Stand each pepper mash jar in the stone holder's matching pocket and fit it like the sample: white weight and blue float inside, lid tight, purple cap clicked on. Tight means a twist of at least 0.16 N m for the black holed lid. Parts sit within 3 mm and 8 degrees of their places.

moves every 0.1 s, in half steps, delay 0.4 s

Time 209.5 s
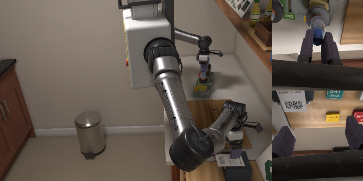C530 R579702473500600500509500400094e529643410 L592709672500600500468500405018e519641701

L500500500500500500511
hold
hold
hold
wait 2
L496488497
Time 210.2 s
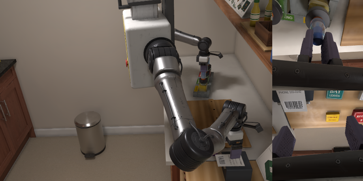C530 R579702473500600500509500400094e529643410 L592710672500600500468500405022e519642701

L491470491500498500500
L476466474501496497526
L455480449501494493500
L434506428499492489500
L421528416498490487500
L417544411497490488500
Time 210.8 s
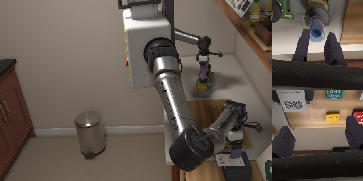C530 R579702473500600500509500400094e529643410 L591708671500600500469500405029e519640701

L416556410497490488500
L419560411497490488500
L419562411497490488500
L420562412499490489500
L418562413499490489500
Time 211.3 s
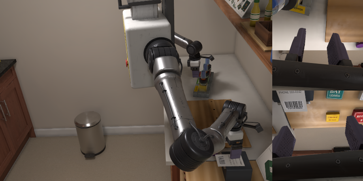C530 R579702473500600500509500400094e529643410 L575710653509600500476502403046e512638703

L419562411497490488500
L420560412496490487500
L420560414497490488500
L423556420497490490500
L440552436497492490500
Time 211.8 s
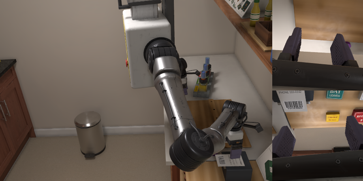C530 R579702473500600500509500400094e529643410 L554726630519598500485502401055e503655696

L463546460
L482534482
hold
L500504500500500500500
hold
